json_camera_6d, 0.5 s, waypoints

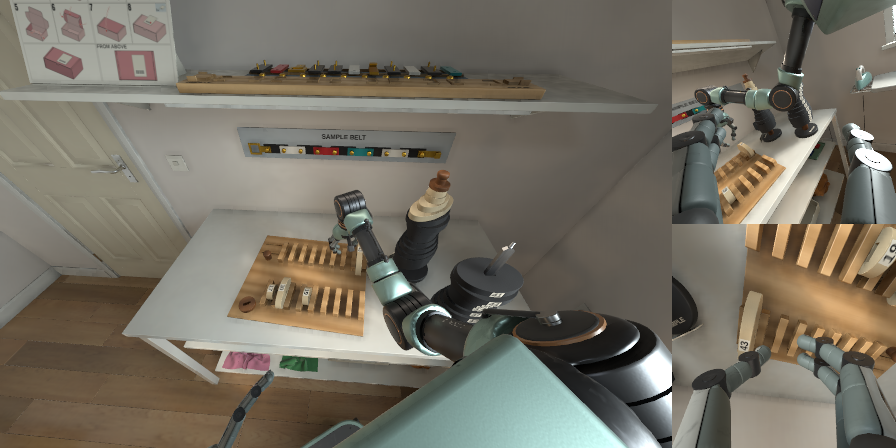R 31 84 807, -3 59 81, -98 14 -14, 28, tips 0 -23 145, 12 22 146, -12 22 147. L -79 320 353, 82 -43 37, 54 80 -27, 126, tips 0 75 145, 12 -74 147, -12 -74 147. Base. Head -26 43. Camera 784, 0 -73 -68
{"right": {"position": [0.031, 0.084, 0.807], "rotation": [0.197, 0.797, -0.571, -0.980, 0.142, -0.140], "gripper": 0.028, "thumb": [0.000, -0.023, 0.145], "index": [0.012, 0.022, 0.146], "middle": [-0.012, 0.022, 0.147]}, "left": {"position": [-0.079, 0.320, 0.353], "rotation": [0.184, -0.424, -0.887, 0.535, 0.800, -0.272], "gripper": 0.126, "thumb": [0.000, 0.075, 0.145], "index": [0.012, -0.074, 0.147], "middle": [-0.012, -0.074, 0.147]}, "base": [0.000, 0.000, 0.000], "head": [-0.451, 0.752]}

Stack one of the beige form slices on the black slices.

{"right": {"position": [0.098, 0.053, 0.855], "rotation": [-0.138, 0.681, -0.720, -0.990, -0.103, 0.093], "gripper": 0.028, "thumb": [0.000, -0.023, 0.145], "index": [0.012, 0.022, 0.147], "middle": [-0.012, 0.022, 0.147]}, "left": {"position": [-0.078, 0.320, 0.353], "rotation": [0.183, -0.424, -0.887, 0.535, 0.800, -0.272], "gripper": 0.126, "thumb": [0.000, 0.075, 0.145], "index": [0.012, -0.074, 0.147], "middle": [-0.012, -0.074, 0.147]}, "base": [0.000, 0.000, 0.000], "head": [-0.450, 0.752]}
